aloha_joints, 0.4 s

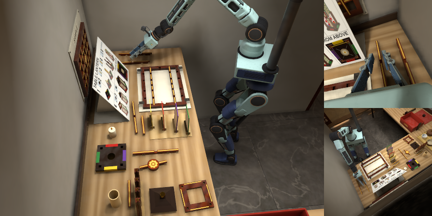R joints 8 49 9 99 137 18 22, 735 68 77, 71 27 -65, 34 -94 -2, 30. Torso joints 369. Base. Camera 203 1422 1173, 16 -65 -74, -97 -24 0
[0.136, 0.851, 0.159, 1.736, 2.398, 0.318, 0.391, 0.22, 0.369, 0.000, 0.000, 0.000]

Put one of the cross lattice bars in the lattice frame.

[0.095, 0.882, 0.108, 1.731, 2.449, 0.362, 0.362, 0.22, 0.369, 0.000, 0.000, 0.000]
